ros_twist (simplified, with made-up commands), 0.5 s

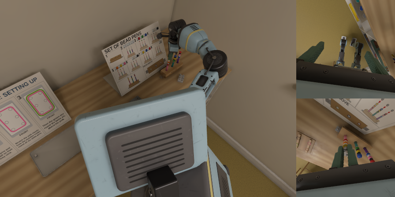R 61 -777 941, 1 0 -100, 4 -100 0, 12. L 340 135 1045, 0 0 -100, 0 -100 0, 110. Base. Camera 216 66 1741, -4 -55 -83, -100 -5 8

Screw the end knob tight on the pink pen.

right_twist: {linear: {x: 0.002, y: -0.001, z: 0.001}, angular: {x: 0.00, y: 0.01, z: -1.20}}
right_gripper: {position: 0.008}
left_twist: {linear: {x: 0.000, y: 0.000, z: 0.000}, angular: {x: 0.00, y: 0.00, z: 0.00}}
left_gripper: {position: 0.110}
cmd_vel: {linear: {x: 0.000, y: 0.000}, angular: {z: 0.000}}
